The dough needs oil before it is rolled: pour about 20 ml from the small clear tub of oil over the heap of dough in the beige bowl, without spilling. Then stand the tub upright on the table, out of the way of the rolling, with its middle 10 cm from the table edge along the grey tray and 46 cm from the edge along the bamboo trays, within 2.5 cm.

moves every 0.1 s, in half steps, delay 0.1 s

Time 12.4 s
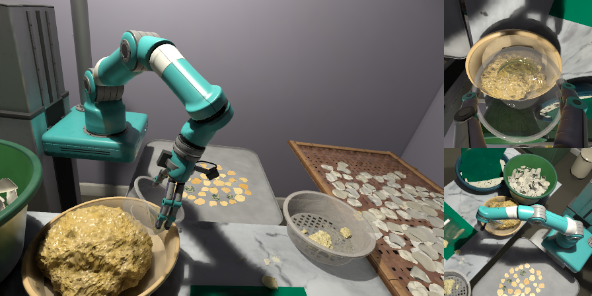C528 R478593355463592487533500406106t500435621i510563622m490565621e456528411

R451498478489490528500
R463500481490492522500
R475500487493494515500
R484500493496496509500
R493502497
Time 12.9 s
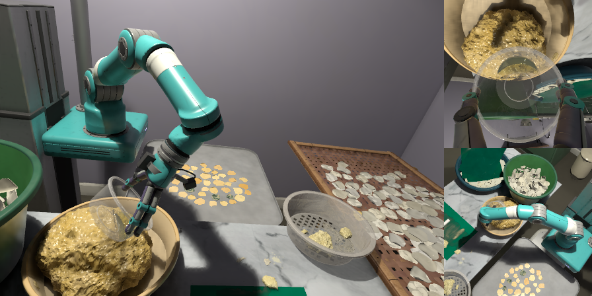C528 R466592349447581476541500409106t500435621i510564623m490565621e455527410

R496500498498500504500
hold
R500500500500500500500
hold
hold
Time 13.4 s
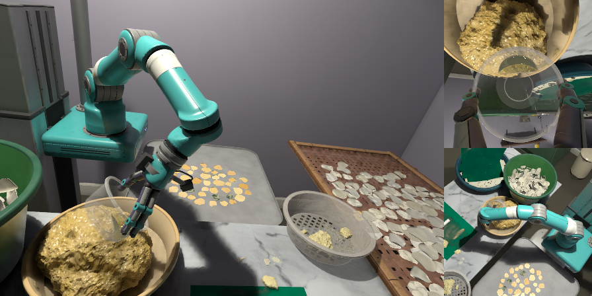C528 R465592349445580475542500409106t500435621i510564623m490565621e455527410

hold
hold
hold
Ri500490503m500495502
hold
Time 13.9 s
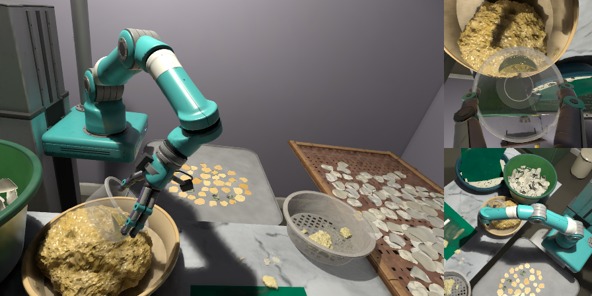C528 R465592349445580475542500409106t500435621i510564623m490565621e455527410

hold
hold
hold
hold
hold
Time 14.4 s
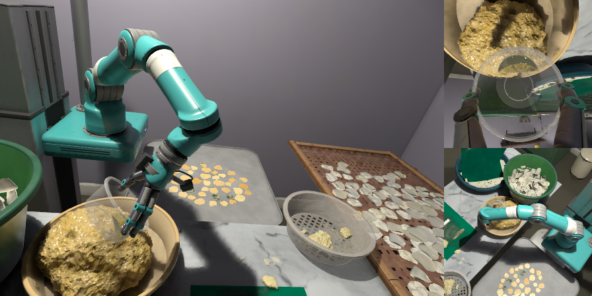C528 R465592349445580475542500409106t500435621i510563623m490565621e455527410

hold
hold
R501500503498500505500
R503500503494500513500
R504502502492500518500
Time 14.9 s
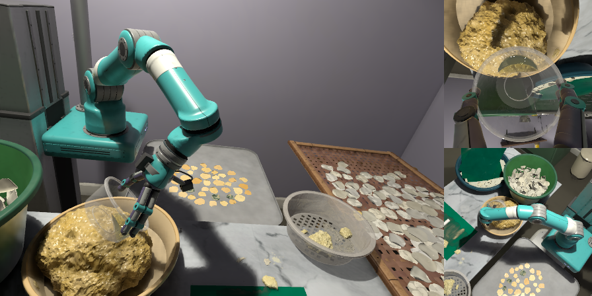C528 R465592349444579474542500409106t500435621i510563623m490565621e455527410

R504504502490500522500
R505506504489500524500
R506506505490500522500
R506506505491500520500
R509506504491500520500
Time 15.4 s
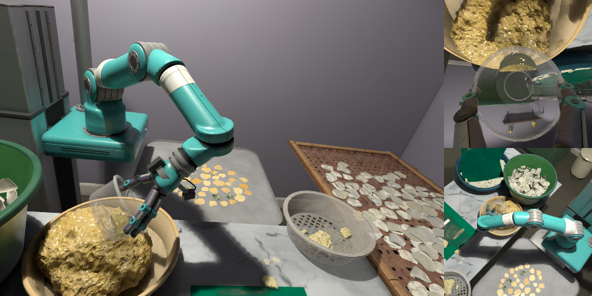C528 R466593350430563468542500409106t500435621i510563623m490565621e462535411

R509506504492500518500
R507506503493500516500
R505504502494500513500
R505504502495500511500
R505504502495500511500
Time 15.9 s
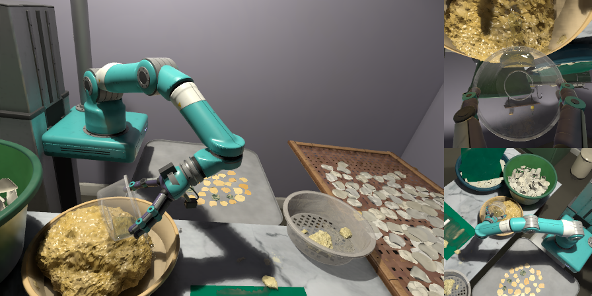C528 R468594351422551464541500409106t500435621i510563623m490565621e466541411

R505504502496500509500
hold
R500500500498500504500
R500500500
hold
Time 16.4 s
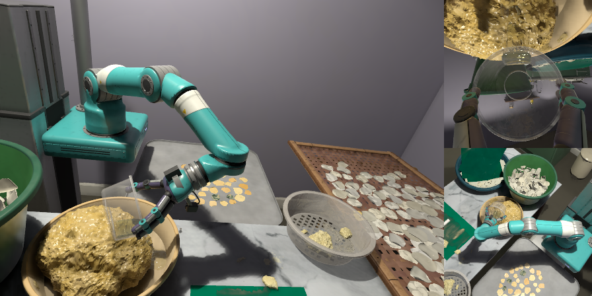C528 R468595351419545463541500409106t500435621i510563623m490565621e468546412

hold
hold
hold
hold
hold
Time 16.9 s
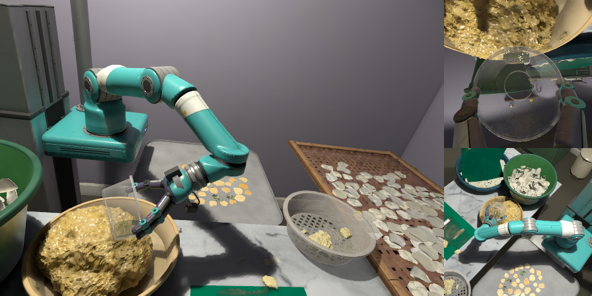C528 R469595351419545463541500409106t500435621i510563623m490565621e468546412

R498500499501500498500
R496498498502500495500
R495494498505500489500
R491490496509500480500
R489490495512500475500
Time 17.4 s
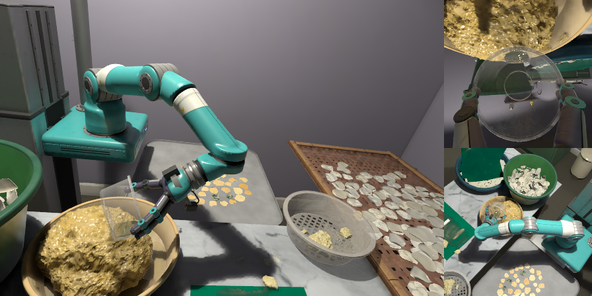C528 R468595351420548464541500409106t500435621i510563623m490565621e467543411

R487490494512500473500
R487490494512500475500
R487492494511500476500
R489494495510500478500
R493496497508500482500
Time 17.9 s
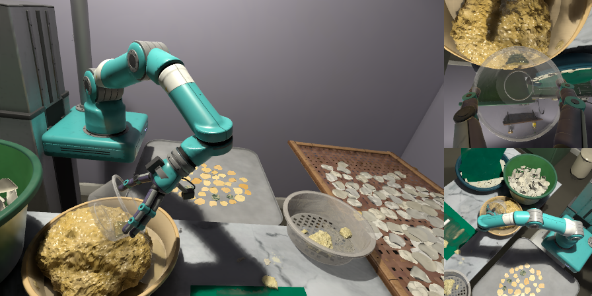C528 R465593349434568470542500409106t500435621i510563623m490565621e459532411

R496496498506500487500
hold
R498500499501500498500
hold
hold
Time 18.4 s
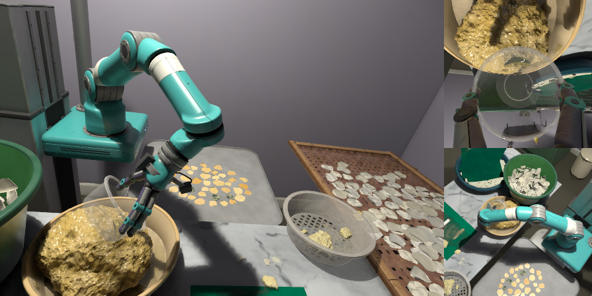C528 R464592349441576473542500409106t500435621i510563623m490565621e456528410

Rm500496502
hold
hold
hold
hold
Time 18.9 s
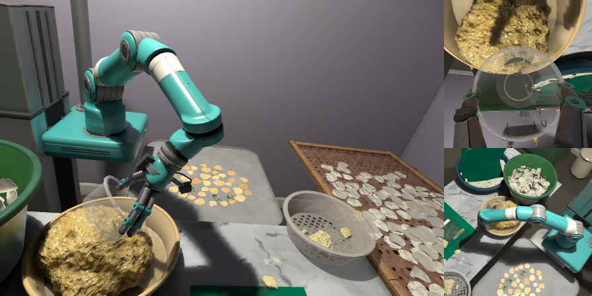C528 R464592349441576473542500409106t500435621i510563623m490565621e456528410

hold
hold
hold
hold
hold
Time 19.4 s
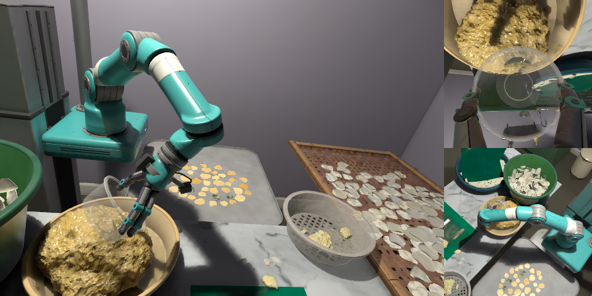C528 R464592349441576473542500409106t500435621i510563623m490565621e456528410

hold
hold
hold
hold
hold
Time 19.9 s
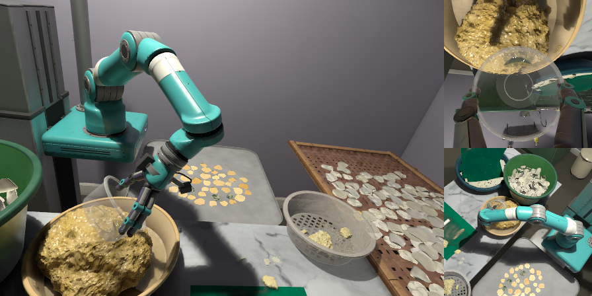C528 R464592349441576473541500409106t500435621i510563623m490565621e456528410

hold
hold
hold
Ri500490504
hold
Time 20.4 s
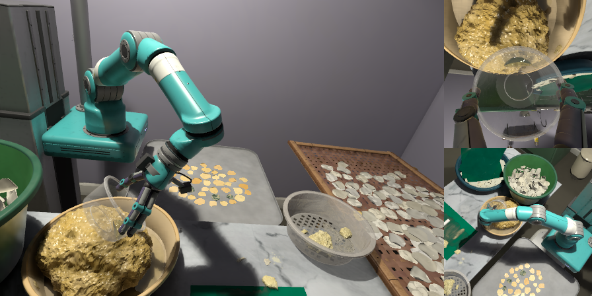C528 R464592349441576473541500409106t500435621i510563623m490565621e456528410

hold
hold
R505500502502500496500
R514500504504500491500
R524498509507500484500
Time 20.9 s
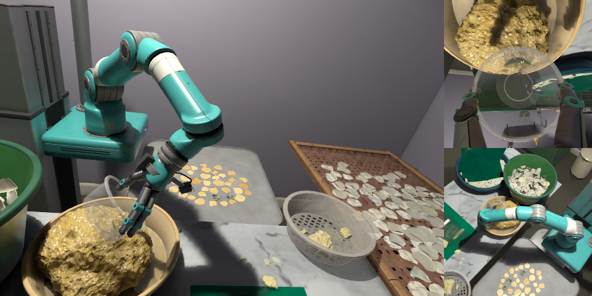C528 R465592349442577474541500409106t500435621i510563623m490565621e456527411

R535500514510500478500
R547502517513500471500
R553504518515500467500
R557506519516500465500
R559508520517498464500
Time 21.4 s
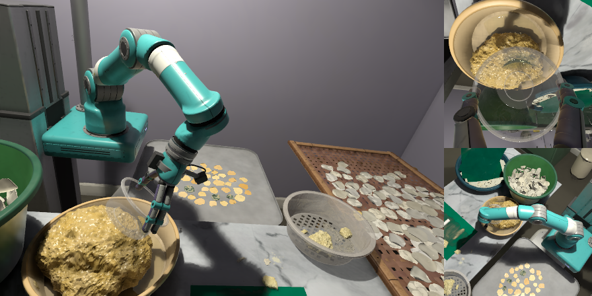C528 R475593353459589482541500409106t500435621i510563623m490565621e455526411

R560510523517500464500
R560514523517500464500
R561520521516500465500
R563522522516500465500
R563528522517500464500
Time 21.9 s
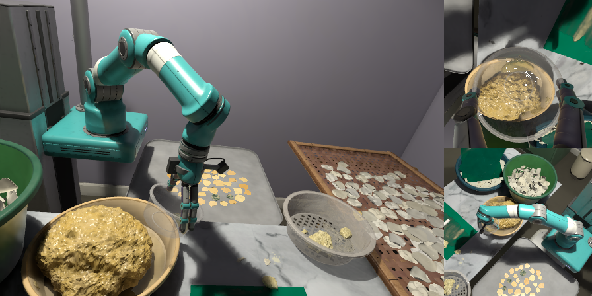C528 R491596359489599495542500409106t500435621i510563623m490565621e455527410

R563534522517500464500
R561544521516500465500
R559554520515500467500
R551564519509500476500
R542570515504500486500
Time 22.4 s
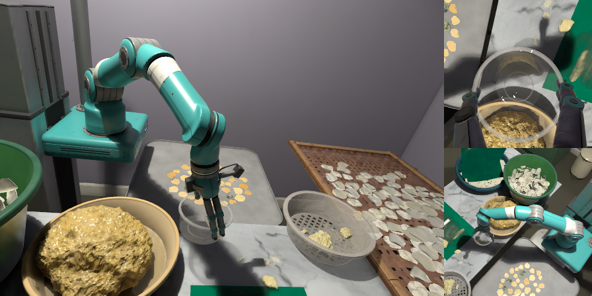C528 R508606365519598509542500409106t500435621i510563623m490565621e456532408

R530568511
R519562506
R509550504
R505540502
R502528501
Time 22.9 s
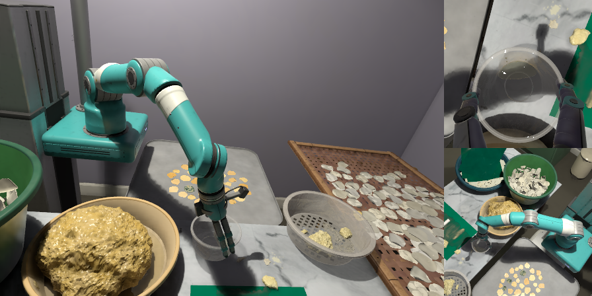C528 R516624368524596511542500409106t500435621i510563623m490565621e461543406

R500516500
R500508500
R500504500i500489504m500497502
hold
hold
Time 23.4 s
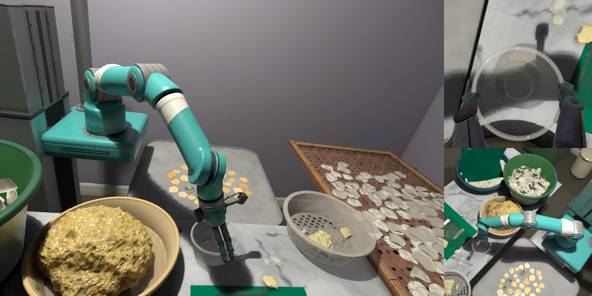C528 R516626368525596511542500409106t500435621i510563623m490566621e461544406

hold
hold
hold
R500500500500500500500
hold
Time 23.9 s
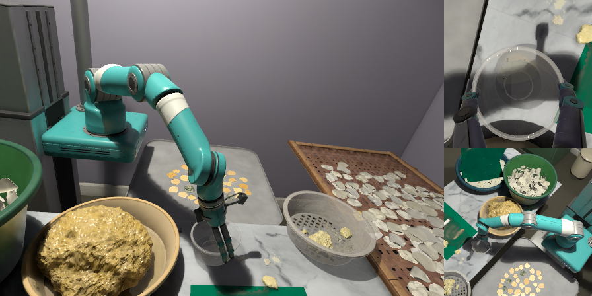C528 R516626368525596511542500409106t500435621i510563623m490567621e461544406

hold
hold
Ri500489503
Rt500504502i500495502m500498501
Rt500499500i500501500m500501500
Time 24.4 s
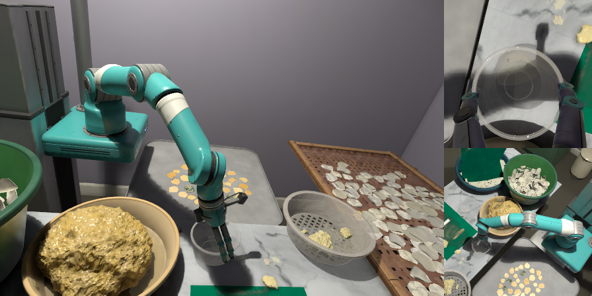C528 R516626368524596512542500409106t500435621i510563623m490567621e461544406

Rt500499500i500502499m500502499
Rt500498499i500502498m500502498
Rt500498499i500503498m500503498
Rt500493495i500508495m500507495
Rt500492495i500508495m500506496
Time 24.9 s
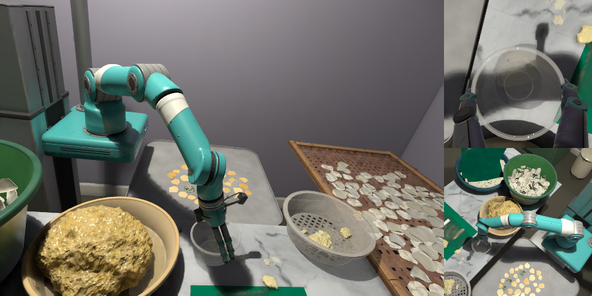C528 R516626368524596511542500409106t500431619i510567620m490571619e461544406

Rt500496497i500505497m500502498
Ri500501499m500499500
Rt500501501
R500496500t500497498i500503498m500503498
R498490499
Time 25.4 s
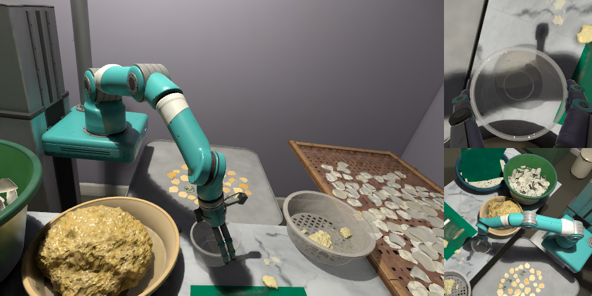C528 R516626368525596511542500409106t500425615i510573617m490573617e461544406

R496474498
R496454498t500500499m500500499
R494432499t500492494i500509494m500508494
R493416497t500492494
R491410496m500507495
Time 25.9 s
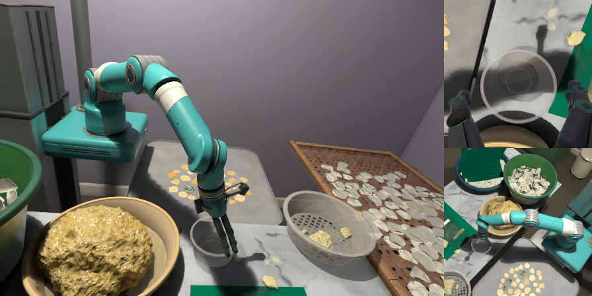C528 R515615368525596511542500409106t500419611i510580612m490579612e459536407

R491412496
R493430497t500499499
R495454498
R498476499
R498490499
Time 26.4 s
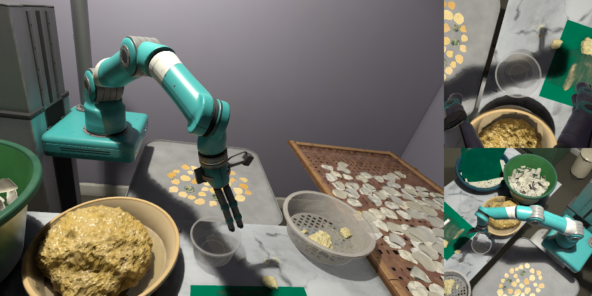C528 R513597367525596511542500409106t500415608i510584609m490582610e456530409

hold
R500500500
hold
hold
hold
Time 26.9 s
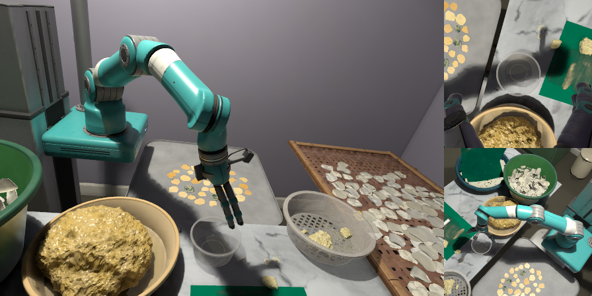C528 R513596367525596511542500409106t500415608i510584609m490582610e456530409

hold
hold
hold
hold
hold
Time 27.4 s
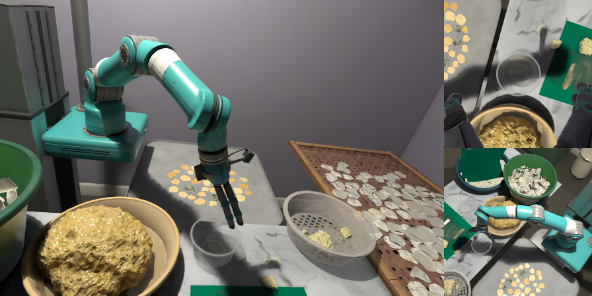C528 R513596367525596511542500409106t500415608i510584609m490582610e456530409

hold
hold
hold
hold
hold
